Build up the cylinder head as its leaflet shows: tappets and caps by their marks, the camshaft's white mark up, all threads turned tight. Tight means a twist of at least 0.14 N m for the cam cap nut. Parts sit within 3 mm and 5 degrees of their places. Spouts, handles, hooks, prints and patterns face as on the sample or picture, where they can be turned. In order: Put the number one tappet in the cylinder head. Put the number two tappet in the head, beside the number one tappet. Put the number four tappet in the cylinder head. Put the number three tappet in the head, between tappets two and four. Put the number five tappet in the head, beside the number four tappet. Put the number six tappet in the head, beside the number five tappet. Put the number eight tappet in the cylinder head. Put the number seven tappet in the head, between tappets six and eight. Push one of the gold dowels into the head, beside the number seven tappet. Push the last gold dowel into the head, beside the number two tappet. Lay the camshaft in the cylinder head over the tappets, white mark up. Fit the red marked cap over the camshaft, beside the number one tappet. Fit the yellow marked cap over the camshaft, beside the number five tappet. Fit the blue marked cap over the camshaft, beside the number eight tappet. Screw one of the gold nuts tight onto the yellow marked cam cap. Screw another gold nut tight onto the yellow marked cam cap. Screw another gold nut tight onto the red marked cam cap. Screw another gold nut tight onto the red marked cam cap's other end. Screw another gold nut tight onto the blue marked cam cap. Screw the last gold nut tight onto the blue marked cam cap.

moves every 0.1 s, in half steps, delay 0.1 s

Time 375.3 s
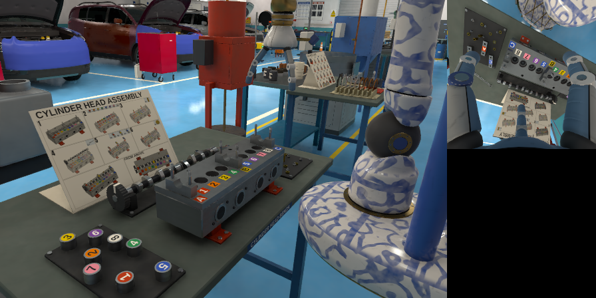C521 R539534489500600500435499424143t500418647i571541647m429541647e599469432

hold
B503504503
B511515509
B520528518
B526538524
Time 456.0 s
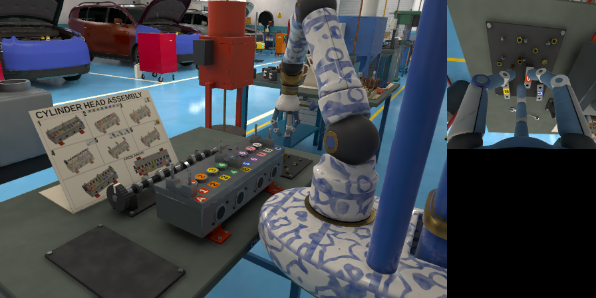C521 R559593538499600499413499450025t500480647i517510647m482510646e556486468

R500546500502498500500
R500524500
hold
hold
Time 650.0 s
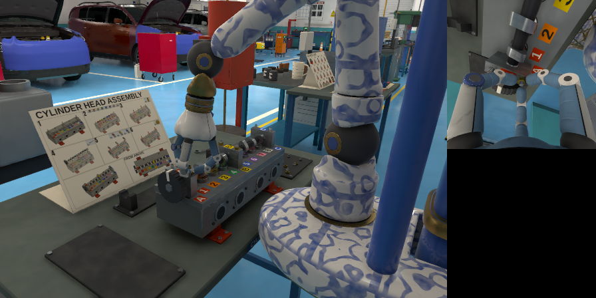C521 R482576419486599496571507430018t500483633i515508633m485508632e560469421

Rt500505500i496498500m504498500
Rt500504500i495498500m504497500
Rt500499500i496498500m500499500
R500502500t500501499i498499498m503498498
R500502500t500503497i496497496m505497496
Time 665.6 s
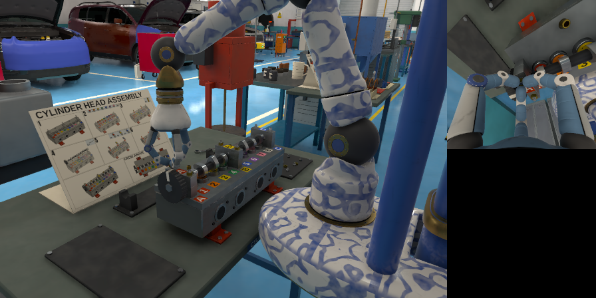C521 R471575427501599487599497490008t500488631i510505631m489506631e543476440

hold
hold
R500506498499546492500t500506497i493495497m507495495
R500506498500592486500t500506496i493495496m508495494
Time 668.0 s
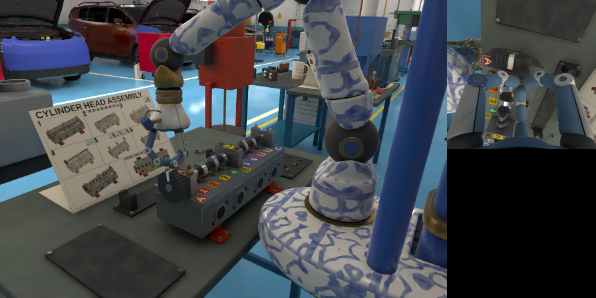C521 R471575427502599484449515585008t500488632i510505631m489506631e541474426

R502504498502614484500
R502504498502614482500
R502504498502612482500
R502504498502614484500
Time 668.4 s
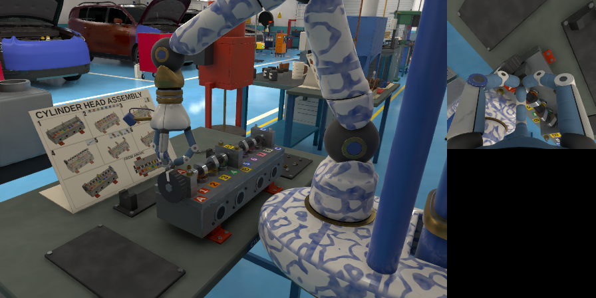C521 R471575427502599484530514594008t500488631i510505631m489506631e541474424

R502504498502614484500
R502504496502606484500t500505497i494496497m506497496
R502504496501576488500t500502499i498499499m502499499
R502502498t500499500i500500499m499500500
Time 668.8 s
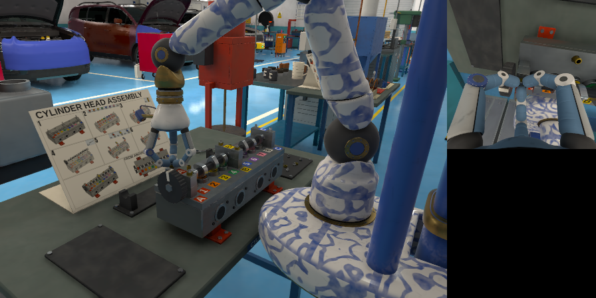C521 R471576427502599485590505544009t500488631i510505631m489506631e541474422

R500500498498472504500t500498500i501501500
R500500498499418512500t500497500i502501500m497501500
R500498498500394516500i502501500
R500498498498390516500
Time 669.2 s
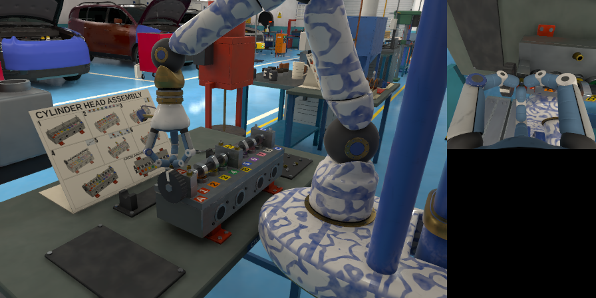C521 R471576427502599484583508555012t500486631i512506631m488506631e541474423

R500500500498388516500
R500500502498388516500
R500500500498388516500t500499501i501501501m499501501
R500500500498388516500t500498501
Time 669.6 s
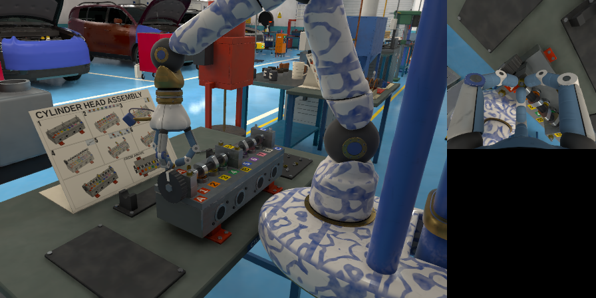C521 R471576426502599484515515598014t500485631i513507631m486507631e541474425

R500500502498388516500t500498501i501501501m499501501
R500500500498386516500t500499501i501501501
R500500500498388516500i501501501
R500500500498388516500
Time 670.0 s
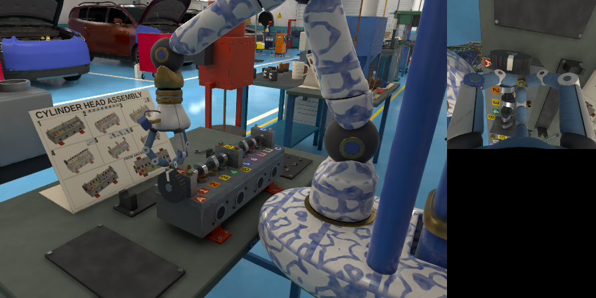C521 R471575426502599484437513576017t500483632i514508632m485508632e541474426

R502500500498388516500
R500500500498388516500
R500500500498388516500
R500500500498386516500
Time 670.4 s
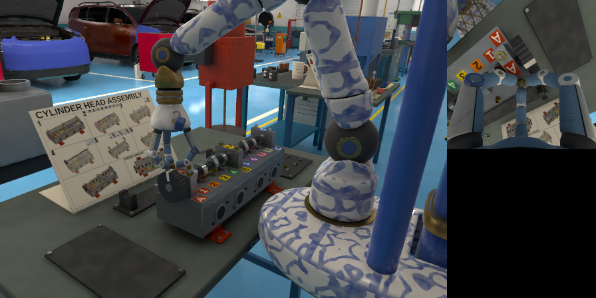C521 R471576426502599485400503505018t500483632i515508632m485508632e542474429

R500500500498386516500
R500500500498388516500
R500500500498388516500
R500500500498388516500
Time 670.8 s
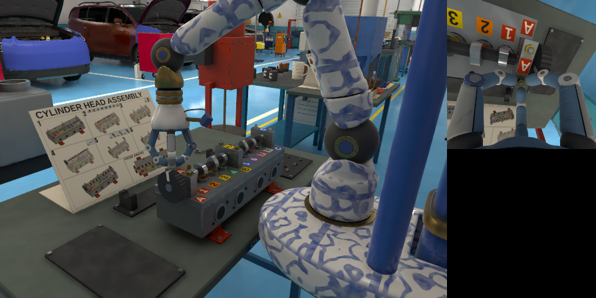C521 R471576426502599484429490430018t500483632i515508632m485508632e542474431

R500498500500388516500
R500500500500388516500
R500500500498388516500
R500500502498388516500
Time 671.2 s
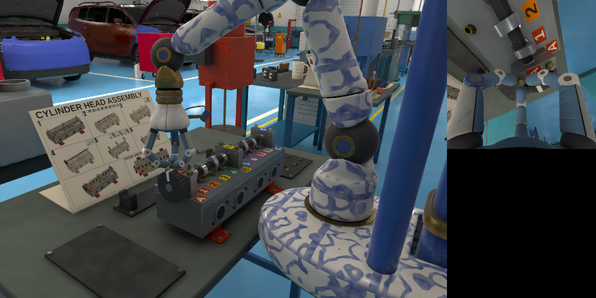C521 R471575426502599485505485401018t500483632i515508632m485508632e542475434

R500500500498388516500
R502500500498388516500
R500500500498388516500
R500500500498394514500e502510536
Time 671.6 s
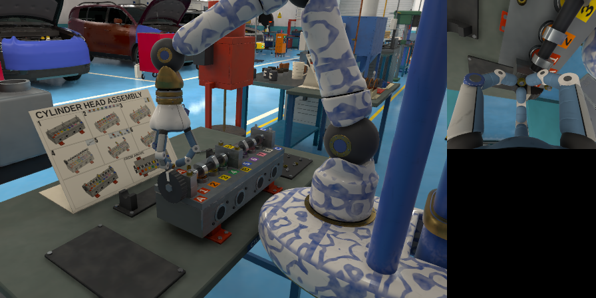C521 R471576426502599484577489437018t500483632i515508632m485508632e543475437

R500502500499426510500e500512540
R500502502499460506500t500503500i498499500m502499500e502510534
R500502500t500505500i496498500m504498500
R500504500t500505500e500506516
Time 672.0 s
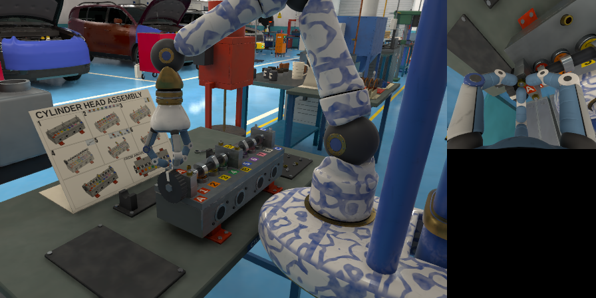C521 R471576426502599484599496489017t500484632i514508632m486508632e543477444

R500502500500500500500t500504500i496498500m504498500
Rt500501498i498499498m502499498
Rt500504496i494497495m506497495
Rt500507494i490495492m510494492
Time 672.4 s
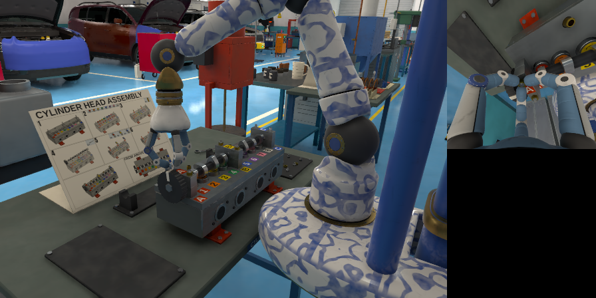C521 R471576426502599484599497490011t500487633i512507633m488507633e543478446

Rt500507496
Ri491495494m509495494
R500500500502526496500t500503499i494497497m506498497
R500500500501568490500t500503498
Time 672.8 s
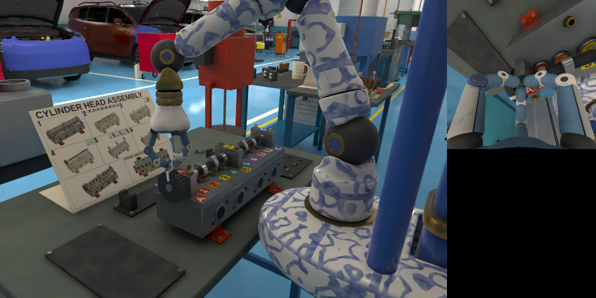C521 R471576426502599484599497490009t500488631i511506631m488505631e543478446

R502500500502600486500i494496496m507498496
R502500500502610486500t500504497i492496494m508497495
R500500500502612484500t500505497i491495494m509496495
R500500500502612484500t500506496i491495493m509496494
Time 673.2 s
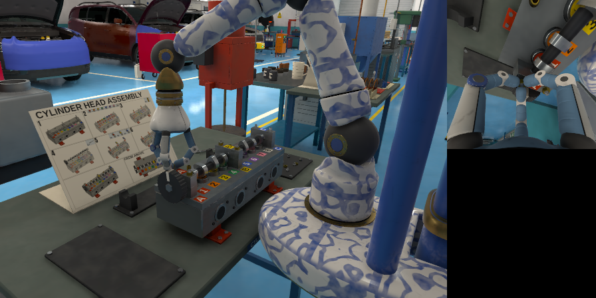C521 R471576426501599484574488434009t500488631i511506632m489506631e543476441

R500500500502612484500t500506497m509496495
R502500500502612484500t500505497
R500500500502612484500
R500500500502612484500
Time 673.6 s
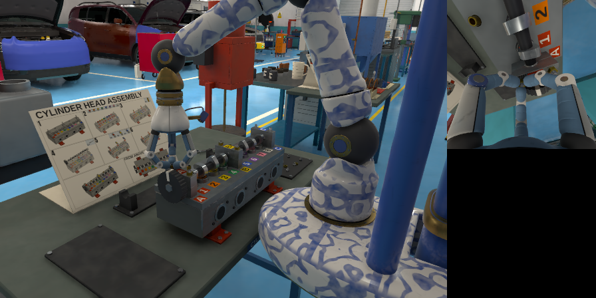C521 R471576427501599484499484401009t500488631i511506632m489506631e542475436

R500500500502612484500
R500500500502612484500
R502500500502612484500
R502500498502612484500
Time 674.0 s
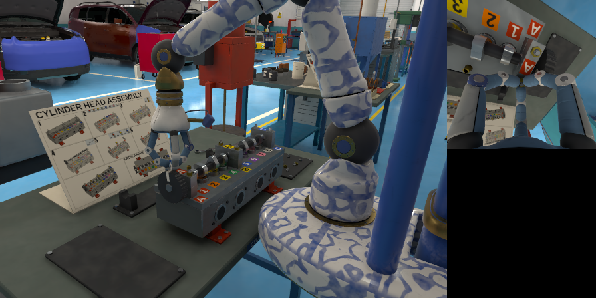C521 R471576427502599485425491434009t500488632i511506631m489505631e542475433

R500500498502612482500
R500500498500612484500
R500500500502612484500
R500500500502612484500
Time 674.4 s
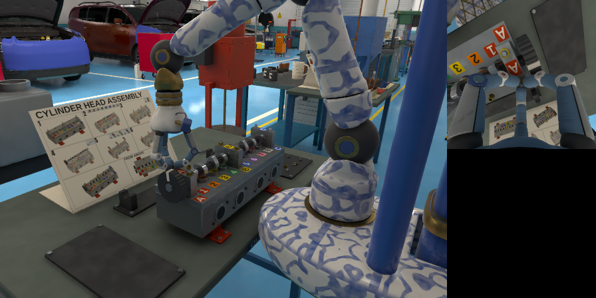C521 R471576426502599484401504510008t500488632i510506631m489505631e541474430

R500500500502612484500
R502500500502614484500
R502500500502612484500
R502500500502612484500
